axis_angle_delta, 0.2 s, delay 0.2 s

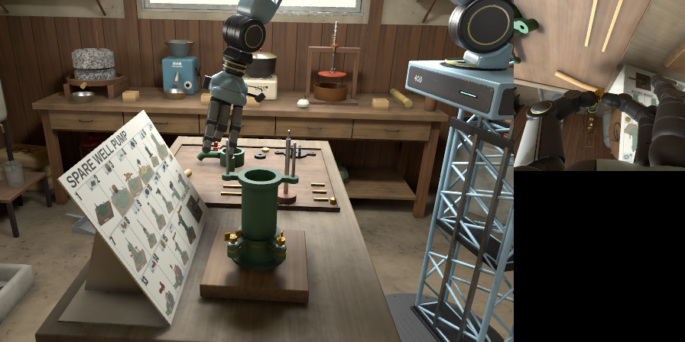R 734 -86 1051, 29 2 -96, 0 100 2, 7, tips 0 -17 158, 30 96 176, 0 14 160, -30 106 172. Base. Camera 859 985 1392, -21 -90 -37, -98 21 2

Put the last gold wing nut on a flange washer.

position: -3.3 11.0 0.1; rotation: 0.02 -0.03 1.00 25.7; gripper: 0.0; thumb: 0.0 0.4 -0.3; index: 0.0 0.0 0.0; middle: 0.0 -0.7 -0.4; ring: 0.0 0.3 -0.2
base: 0.0 0.0 0.0
